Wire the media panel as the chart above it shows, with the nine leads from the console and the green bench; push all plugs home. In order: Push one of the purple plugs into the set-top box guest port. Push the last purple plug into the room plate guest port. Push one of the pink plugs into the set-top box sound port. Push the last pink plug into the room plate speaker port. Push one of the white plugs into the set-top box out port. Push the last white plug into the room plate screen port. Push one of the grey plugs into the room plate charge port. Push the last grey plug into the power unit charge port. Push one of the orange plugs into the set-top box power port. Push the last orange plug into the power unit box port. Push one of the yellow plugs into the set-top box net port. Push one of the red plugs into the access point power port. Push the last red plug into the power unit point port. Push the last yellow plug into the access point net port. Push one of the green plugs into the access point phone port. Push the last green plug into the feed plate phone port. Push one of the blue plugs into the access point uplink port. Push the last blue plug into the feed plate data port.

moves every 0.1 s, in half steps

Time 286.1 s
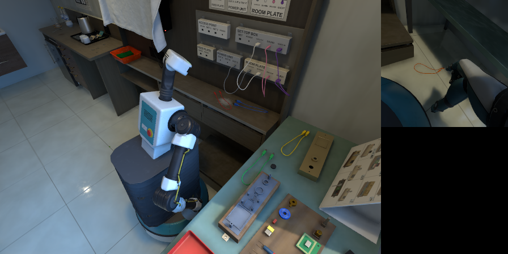C542 R498835396503597524598502480070t515488623i515604624m506543574r490540566l479539560e450713369

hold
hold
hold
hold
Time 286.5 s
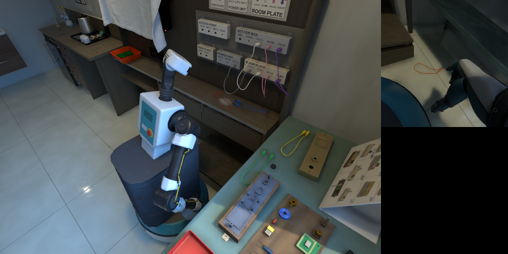C542 R498835396503597524598502480070t515488623i515604624m506543574r490540566l479539560e450713369

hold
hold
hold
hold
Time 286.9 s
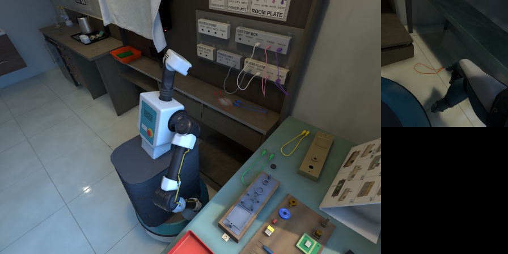C542 R498835396503597524598502480070t515488623i515604624m506543574r490540566l479539560e450713369

R517508510t500513502i500493501
R537518520t500518502i500488501
R556528528t500516501i500489500
R560532531t500512500i500494499
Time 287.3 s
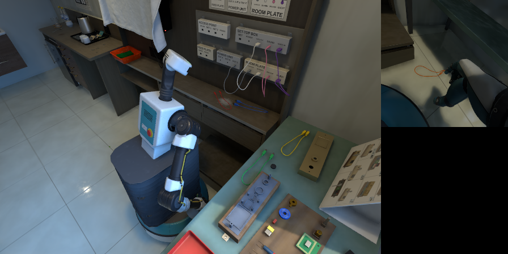C542 R506840401503597525598502480046t515505625i515591626m506543574r490540566l479539560e454718371

R560538535498500502500t500512500i500492499
R556542534494500505500t500514500i500488500
R548546529491500509500t500512500i500488500
R541548527489500511500t500509500i500488500
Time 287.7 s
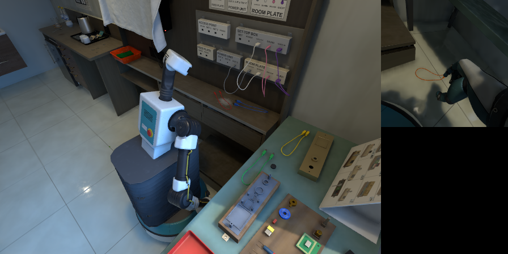C542 R517849407499598520598505479025t515520625i515578625m506543574r490540566l479539560e464728378

R537550526489500511500t500508500i500488500
R535552526489498511500t500508500i500488500
R533554526487498512500t500505499i500493499m500500499r500500499l500500499
R533554526487500512500t500503500i500496500m500501500r499500500
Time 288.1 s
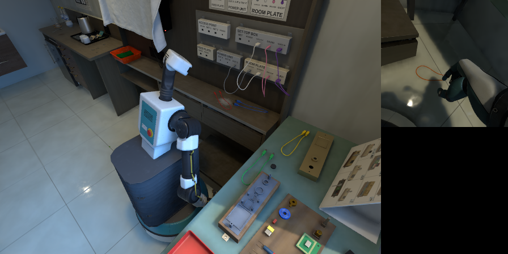C542 R524861412491599513597511480011t515528624i515566625m506543574r490540566l479539559e474737389

R533552524487500512500t500508498i501491498m500500499r500500499
R533550522487498512500t500501500i500499500m500500501r500500501
R529544523489498509500t501509498i501492498m500500499r500500499
R524534517491500507500t500496501i499503501m500500501r500500501l500500501
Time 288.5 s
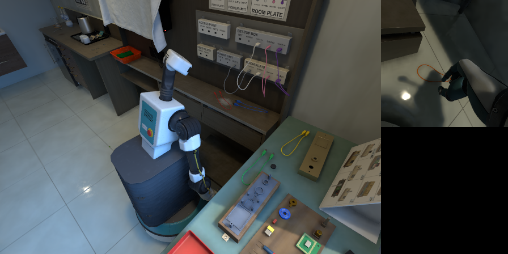C542 R530872416484599505596517479002t516535623i516560624m506543573r490540566l479539559e488744405

R511518511i499503501
R502504504
hold
hold
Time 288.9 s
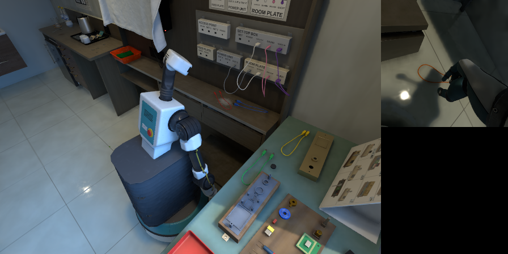C542 R531873417483598503596518479010t515529624i515564625m506543575r490540567l479539560e493745412

hold
hold
hold
hold
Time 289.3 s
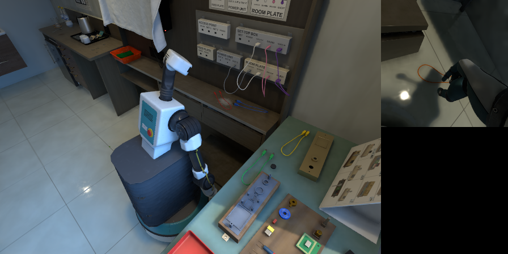C542 R531873417483598503596518479010t515529624i515564625m506543575r490540567l479539560e493745412

R502496500
hold
R500494500
hold
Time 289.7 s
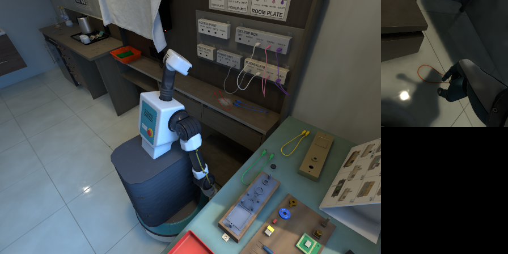C542 R532873417483598503596518479010t515529624i515564625m506543575r490540567l479539560e494745412

hold
R498502498e504506502
R493516495500500502500e500520496
R491534493498500502500e495540489
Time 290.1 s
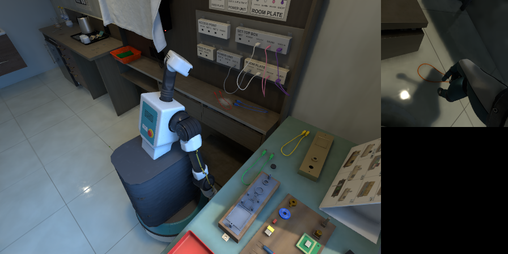C542 R531875417482598503596518478010t515529624i515564625m506543575r490540567l479539560e493746411

R493548495e497552492
R496556498e502556502
R498550500500500500500e497556494
R498546500e492554487
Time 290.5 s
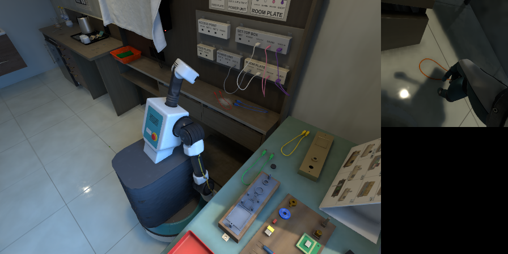C542 R530887416481598502596519478010t515529624i515564625m506543575r490540567l479539560e493757410

R502538500e488550479
R504536504e490548481
R505530506502500498500e487544477
R509520507e482538470
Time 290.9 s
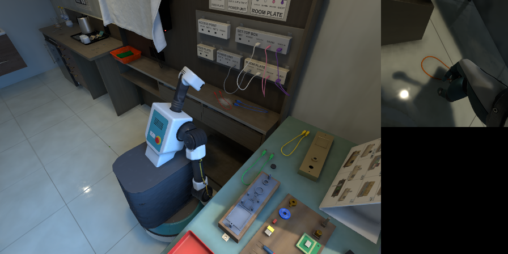C542 R530895416482598503596519478010t515529624i515564625m506543575r490540567l479539560e490767406

R509504507502500498500
R507494505502500498500
hold
hold
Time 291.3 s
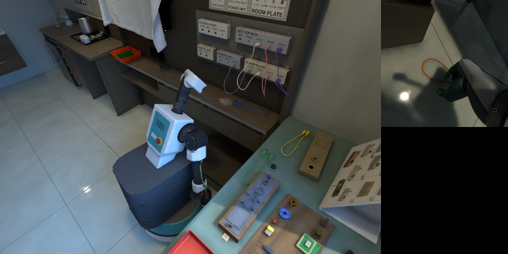C542 R532895417483598504596518479010t515529624i515564625m506543575r490540567l479539560e488769403

hold
R501502506498500498500
R504506514495500494500
R506510521495500493500
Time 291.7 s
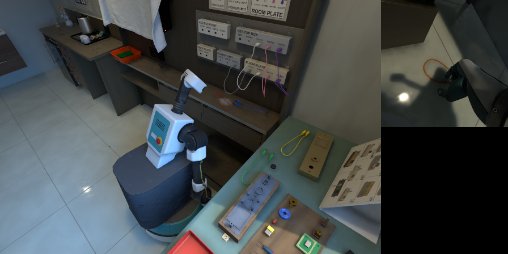C542 R532896418484599502596516478010t515529624i515564625m506543575r490540567l479539560e488770405

R509510523493502491500
R509512523493502491500
R509510523493500491500
R506510515493500493500
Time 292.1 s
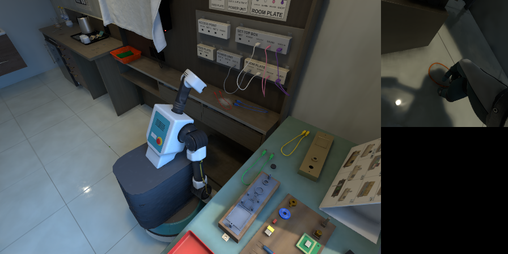C542 R534899423491600498597508477010t515529624i515564625m506543575r490540567l479539560e489773413

R503510512495500494500
R501508508498500496500
R500504502
R500500500500500498500
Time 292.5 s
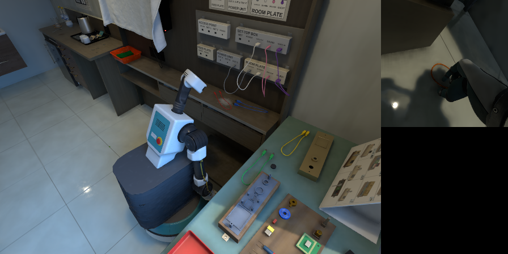C542 R535901424493600496597506477010t515529624i515564625m506543575r490540567l479539560e491775419

hold
hold
hold
R500498500
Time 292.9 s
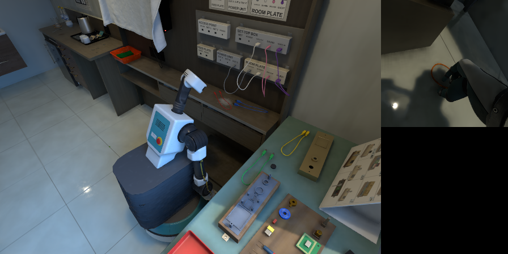C542 R535901424493600496597506477010t515529624i515564625m506543575r490540567l479539560e491775419

R500502500
R500502500
R500502498
R500504498
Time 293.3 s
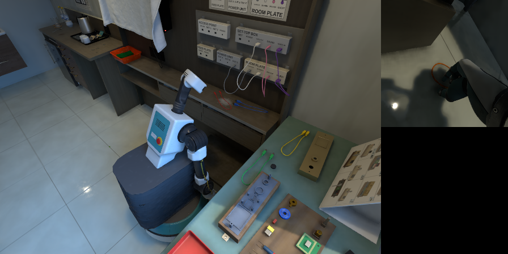C542 R535902424493600496597506477010t515529624i515564625m506543575r490540567l479539560e493775421

R500504500
R498504502
hold
Ri499505501
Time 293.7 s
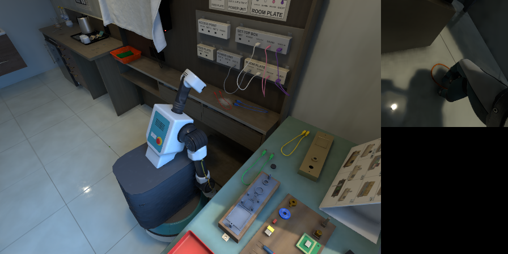C542 R536903424494600496597504477008t515529624i516560624m506543575r490540567l479539560e495775425

R492502503i499506502
Ri499507502
Ri499508502
Ri499509503
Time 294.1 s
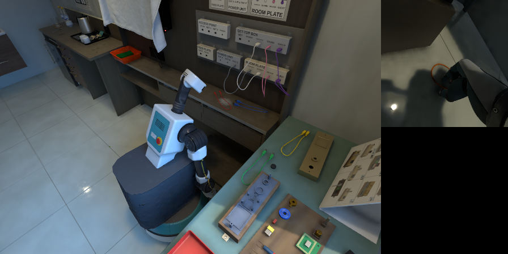C542 R536903424495600496597504477008t515529624i516560624m506543575r490540567l479539560e495776425

Rt500506500i500501502
Ri500500502
Rt500506500i500499501
Rt500505500i500498501
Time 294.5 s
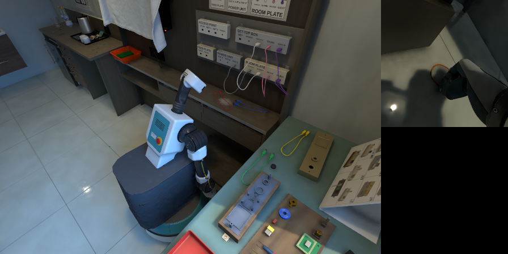C542 R536903424495600496597504477001t515535625i516558625m506543575r490540567l479539560e495775425

Rt499505500i500497501
Rt499505500i500497501
Rt500505500i501495500
Rt500506500i501494499
